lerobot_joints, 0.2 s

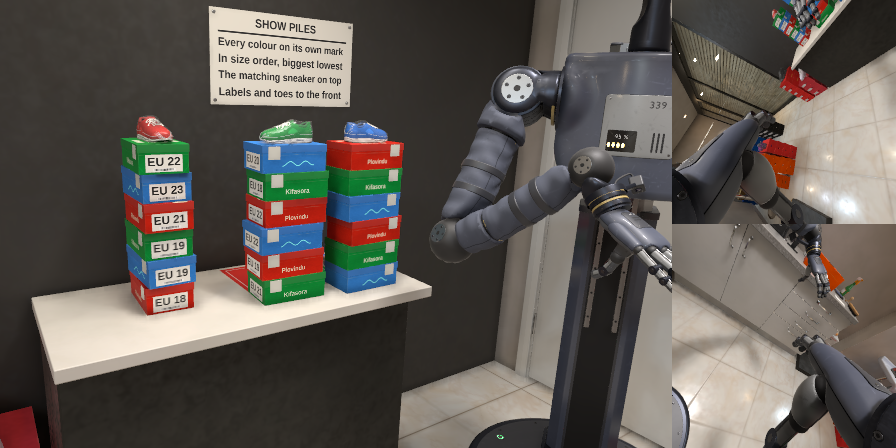R joints 20 18 -54 137 18 -90 17, 332 28 213, 7 3 -100, 61 79 7, 96, tips 15 -36 106, 21 129 107, 4 131 108, -13 131 105, -31 124 85. L joints 47 47 -23 49 104 -86 -109, 612 409 222, 39 -23 -89, -3 96 -27, 96, tips 16 36 106, 21 -130 107, 4 -130 108, -13 -131 104, -30 -123 85. Torso joints 655. Base. Camera 1284 -74 508, -88 -41 -23, -43 90 4
{"right_j1.pos": 20.1, "right_j2.pos": 18.0, "right_j3.pos": -54.4, "right_j4.pos": 136.6, "right_j5.pos": 18.5, "right_j6.pos": -90.5, "right_j7.pos": 16.6, "right_grip.pos": 100, "right_thumb_x.pos": 14.9, "right_thumb_y.pos": -36.4, "right_thumb_z.pos": 106.4, "right_index_x.pos": 21.0, "right_index_y.pos": 129.5, "right_index_z.pos": 107.2, "right_middle_x.pos": 3.8, "right_middle_y.pos": 130.5, "right_middle_z.pos": 107.8, "right_ring_x.pos": -12.7, "right_ring_y.pos": 131.0, "right_ring_z.pos": 104.5, "right_little_x.pos": -30.6, "right_little_y.pos": 123.7, "right_little_z.pos": 85.1, "left_j1.pos": 47.1, "left_j2.pos": 46.5, "left_j3.pos": -23.1, "left_j4.pos": 49.2, "left_j5.pos": 104.0, "left_j6.pos": -85.7, "left_j7.pos": -109.1, "left_grip.pos": 100, "left_thumb_x.pos": 15.5, "left_thumb_y.pos": 36.3, "left_thumb_z.pos": 106.4, "left_index_x.pos": 21.0, "left_index_y.pos": -129.6, "left_index_z.pos": 107.1, "left_middle_x.pos": 3.9, "left_middle_y.pos": -130.4, "left_middle_z.pos": 108.3, "left_ring_x.pos": -12.7, "left_ring_y.pos": -130.9, "left_ring_z.pos": 104.4, "left_little_x.pos": -30.4, "left_little_y.pos": -123.5, "left_little_z.pos": 85.4, "t1.pos": 654.8, "forward.pos": 0.0, "left.pos": 0.0, "turn_left.pos": 0.0}

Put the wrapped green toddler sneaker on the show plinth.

{"right_j1.pos": 20.1, "right_j2.pos": 18.2, "right_j3.pos": -54.2, "right_j4.pos": 136.6, "right_j5.pos": 18.7, "right_j6.pos": -90.3, "right_j7.pos": 16.6, "right_grip.pos": 100, "right_thumb_x.pos": 14.9, "right_thumb_y.pos": -36.9, "right_thumb_z.pos": 106.2, "right_index_x.pos": 21.0, "right_index_y.pos": 129.5, "right_index_z.pos": 107.1, "right_middle_x.pos": 3.9, "right_middle_y.pos": 130.6, "right_middle_z.pos": 107.5, "right_ring_x.pos": -12.6, "right_ring_y.pos": 131.2, "right_ring_z.pos": 104.4, "right_little_x.pos": -31.0, "right_little_y.pos": 124.8, "right_little_z.pos": 83.5, "left_j1.pos": 47.1, "left_j2.pos": 46.4, "left_j3.pos": -23.2, "left_j4.pos": 49.3, "left_j5.pos": 103.9, "left_j6.pos": -85.6, "left_j7.pos": -109.0, "left_grip.pos": 100, "left_thumb_x.pos": 14.8, "left_thumb_y.pos": 36.0, "left_thumb_z.pos": 106.9, "left_index_x.pos": 20.9, "left_index_y.pos": -129.8, "left_index_z.pos": 106.6, "left_middle_x.pos": 3.9, "left_middle_y.pos": -130.4, "left_middle_z.pos": 107.6, "left_ring_x.pos": -12.6, "left_ring_y.pos": -130.9, "left_ring_z.pos": 104.4, "left_little_x.pos": -31.0, "left_little_y.pos": -124.8, "left_little_z.pos": 83.6, "t1.pos": 654.8, "forward.pos": 18.7, "left.pos": -0.7, "turn_left.pos": -4.9}
